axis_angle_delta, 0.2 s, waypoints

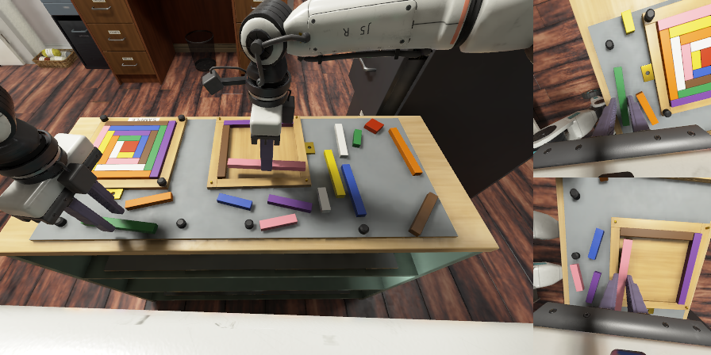R 463 11 69, 0 1 -100, 100 -2 0, 18. L 326 314 49, 0 0 -100, 100 -9 0, 27. Base. Head 2 55. Camera 142 2 461, 58 2 -82, 3 -100 0

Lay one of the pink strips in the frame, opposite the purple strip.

right position: -0.1 0.8 -1.3; rotation: -0.02 -0.13 0.99 4.1; gripper: 0.0
left position: 0.0 0.0 0.0
base: 0.0 0.0 0.0
